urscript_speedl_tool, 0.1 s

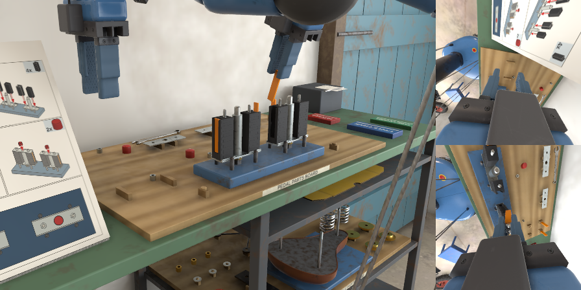R 117 110 834, -21 95 23, -64 -31 70, 14. L -169 110 629, 0 100 1, -67 -1 74, 38. Base. Camera 311, 0 30 95, 100 -1 0

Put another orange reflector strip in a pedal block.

speedl(in_tool([-0.025, -0.018, 0.012, 0.00, 0.03, -0.08]), a=5) # right
rq_move(226) # right
speedl(in_tool([0.000, 0.000, 0.000, 0.00, 0.00, 0.00]), a=5) # left
rq_move(152) # left
set_base([0.000, 0.000, 0.00])
